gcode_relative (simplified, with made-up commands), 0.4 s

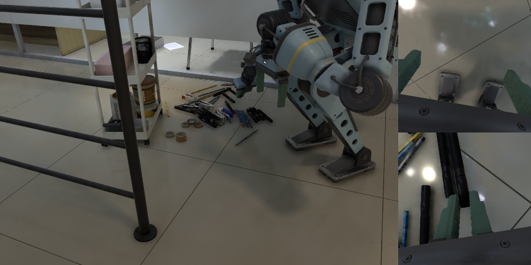R 99 -577 49, 4 -51 -86, -100 -9 0, 15. L 336 99 363, 0 0 -100, 0 -100 0, 110. Camera 866 964 812, -29 -82 -49, -93 35 -4

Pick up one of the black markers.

T1 G91 G1 X2.9 Y-2.7 Z15.2 A0.0 B1.1 C1.9 S8.6
